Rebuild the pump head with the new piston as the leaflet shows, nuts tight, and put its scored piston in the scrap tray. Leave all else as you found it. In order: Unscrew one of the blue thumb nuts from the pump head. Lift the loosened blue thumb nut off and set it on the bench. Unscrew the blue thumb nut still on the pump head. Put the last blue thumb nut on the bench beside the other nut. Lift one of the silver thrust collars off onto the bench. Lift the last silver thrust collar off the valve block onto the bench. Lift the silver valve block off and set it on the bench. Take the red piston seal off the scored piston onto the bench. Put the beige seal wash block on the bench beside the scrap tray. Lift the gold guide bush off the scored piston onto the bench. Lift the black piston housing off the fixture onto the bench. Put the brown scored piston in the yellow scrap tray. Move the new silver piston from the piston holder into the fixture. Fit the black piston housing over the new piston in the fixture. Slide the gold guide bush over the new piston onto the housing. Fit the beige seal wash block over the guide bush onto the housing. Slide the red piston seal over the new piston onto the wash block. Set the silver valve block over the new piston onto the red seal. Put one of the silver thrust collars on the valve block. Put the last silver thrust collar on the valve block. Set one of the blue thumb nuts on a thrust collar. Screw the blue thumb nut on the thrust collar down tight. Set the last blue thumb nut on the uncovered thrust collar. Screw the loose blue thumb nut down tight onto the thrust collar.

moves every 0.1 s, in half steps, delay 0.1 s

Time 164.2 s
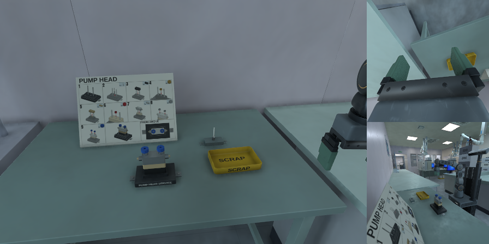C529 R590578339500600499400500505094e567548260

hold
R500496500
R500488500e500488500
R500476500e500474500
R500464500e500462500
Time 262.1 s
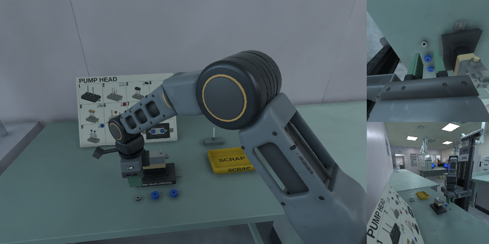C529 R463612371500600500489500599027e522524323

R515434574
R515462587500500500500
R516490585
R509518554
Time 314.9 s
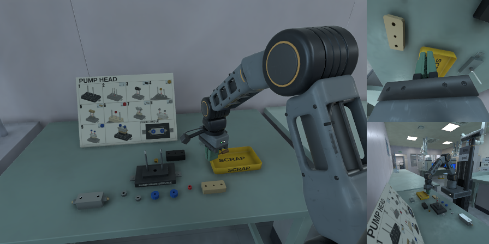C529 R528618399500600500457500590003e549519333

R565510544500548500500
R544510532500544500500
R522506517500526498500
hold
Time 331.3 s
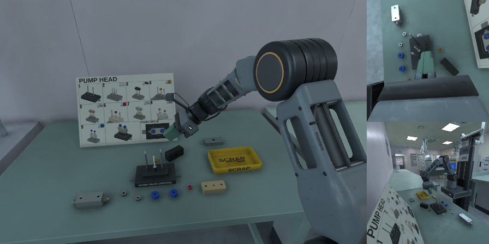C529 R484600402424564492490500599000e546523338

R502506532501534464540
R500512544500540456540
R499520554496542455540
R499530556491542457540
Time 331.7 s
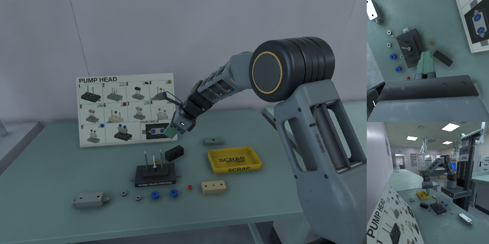C529 R485602411447584509517500598007e542523337

R501540553489542458540
R502550545485542458540
R504556533481542459540
R506556519479542461540
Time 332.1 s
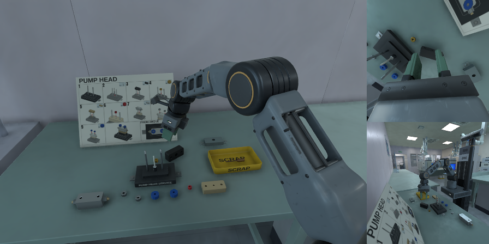C529 R485612421479597510547501588043e533535345

R507552509476542463540
R506538501474542465538
R504526497474540468500
R502512496482524482500
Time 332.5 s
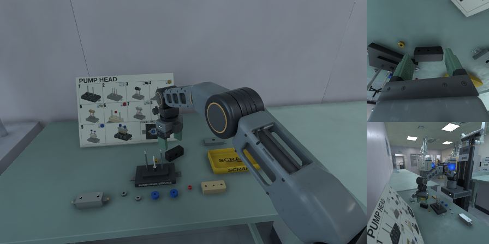C529 R486621422506600494571500570079e525555353

R502504498
hold
hold
hold
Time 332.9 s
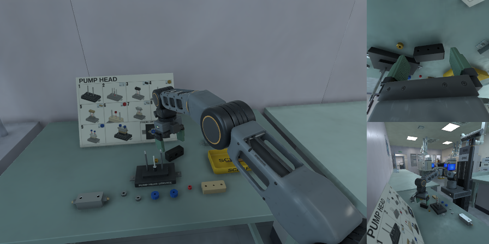C529 R486622421508599491574500568090e525558354

hold
hold
R500514500
R500528500
R500538500
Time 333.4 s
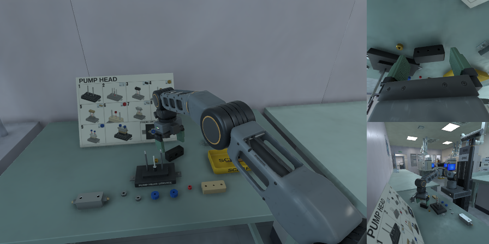C529 R486624421508599491574500568090e525559354

R500538500
R500532502
R500524500
R500514500
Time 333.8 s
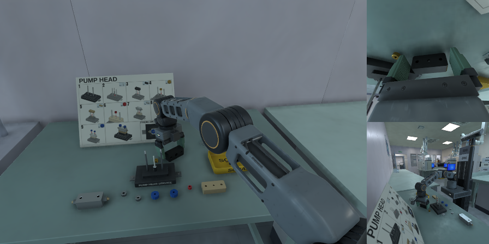C529 R486631421508599491574500568090e524562355

hold
hold
R502498500500502500460
R502498500500502500460
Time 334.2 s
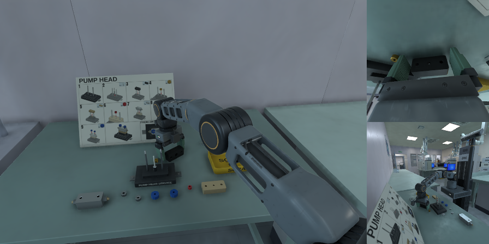C529 R486632421508599491574500567090e524562355

R500500500500500500460
hold
R500500500500500500460
R500498500500500500460
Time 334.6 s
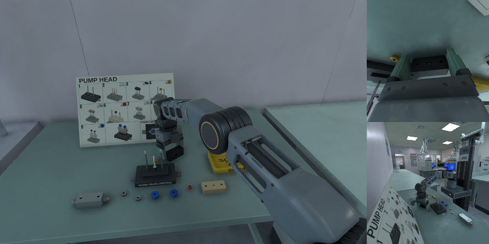C529 R486632421508599491574500567077e524563355

R500498500500500500490
R500498500500500500490
R500500500500500500490
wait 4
R502466500
R504434499502500500500
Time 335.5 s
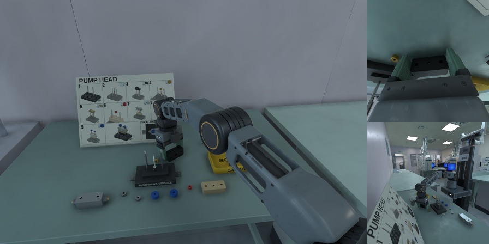C529 R486630422508599491574500567076e524561355

R524432489505496505500
R545454477507492507500
R560470469509492509500
R567480464511492511500
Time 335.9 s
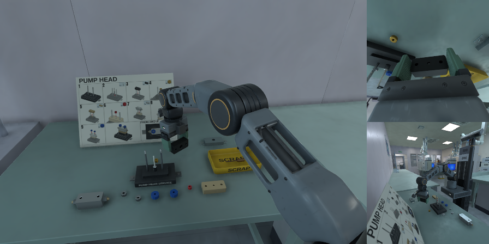C529 R494619418503600497571500570076e531541348

R569488462513492512500
R569490462513490512500
R569492462512490514500
R571494463512492516500
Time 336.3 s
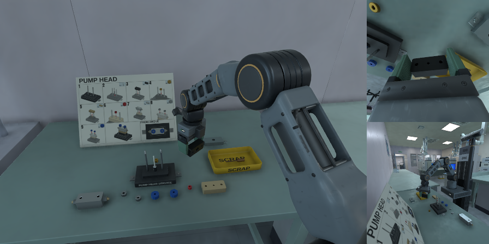C529 R509616410493600507566500575076e542525338

R571496463514492518500
R569498462514492518500
R569498464516490520500
R569498464516490520500
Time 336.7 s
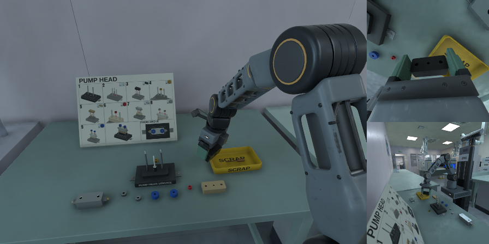C529 R524616402478596517561500579076e553515329

R569498464515494522500
R569500464517498522500
R569502464517498524500
R567502464519498525500
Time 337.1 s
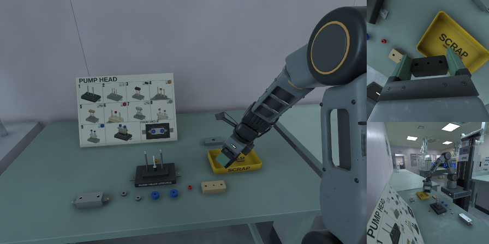C529 R540616394461588528559501581076e561511321

R567502466521500527500
R567504466521500527500
R567506466521498529500
R567508466523498529500
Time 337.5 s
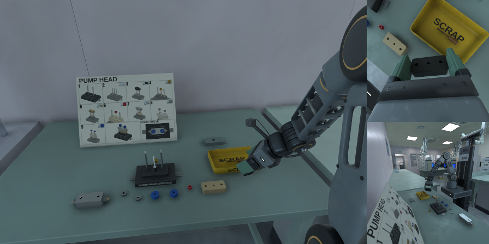C529 R554617386444573540559501581076e570510319

R567510466524500531500
R565514468524500531500
R554522472524500533500
R541530479524500533500
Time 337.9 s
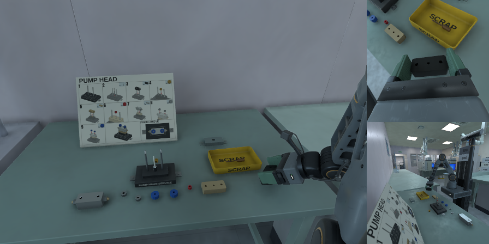C529 R568620379429549552559500581076e586517326

R524534489515500522500
R508530497
R498518500
hold
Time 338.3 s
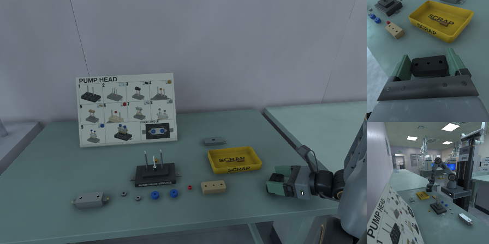C529 R571626378425538555559500581076e595525332

R500500500
hold
R500500500502500500508
R502502498
R502506498
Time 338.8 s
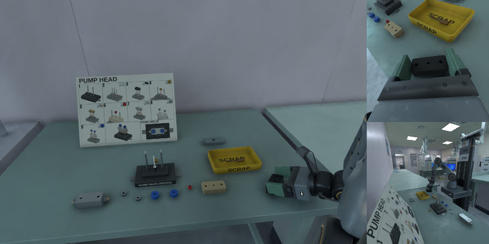C529 R571626378425537555559500581076e595525332

R504508499
R504512499
hold
R500502498
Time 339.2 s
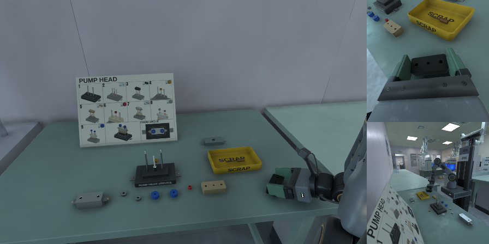C529 R571627377425537555559500581077e596526333

hold
hold
hold
R500502500500498498515
hold
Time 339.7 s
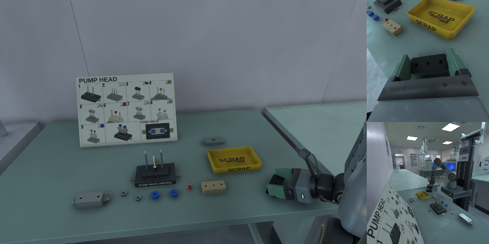C529 R571627377425537554559500581077e596526333

R500502500500500500500
hold
hold
hold
